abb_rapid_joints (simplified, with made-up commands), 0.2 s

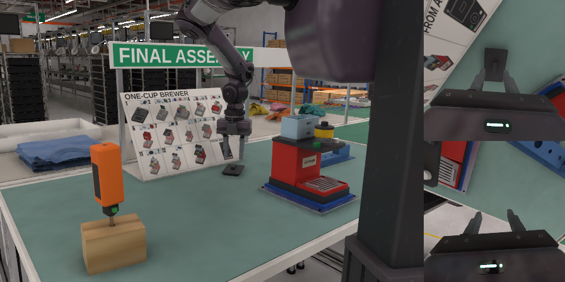R joints 116 56 -130 121 -68 3 -88, 398 -249 196, 0 0 -100, 86 -51 0, 58. L joints 84 13 -119 56 -61 11 -66, 581 128 61, 0 0 -100, -41 -91 0, 40. Torso joints 840. Base. Camera -522 366 374, 96 -14 -23, -14 -99 1
T_ROB_R: MoveAbsJ [116.0,55.9,-129.7,121.5,-67.5,3.1,-88.0], v10, fine, tool0;
T_ROB_R: g_MoveTo 57.7;
T_ROB_L: MoveAbsJ [83.5,12.6,-118.8,55.9,-60.9,10.7,-66.2], v10, fine, tool0;
T_ROB_L: g_MoveTo 40.2;
Set_torso [840.4];
Set_base [0.0,0.0,0.0];

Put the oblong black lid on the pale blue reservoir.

T_ROB_L: MoveAbsJ [83.2,12.5,-118.9,55.9,-60.2,10.4,-66.5], v20, fine, tool0;
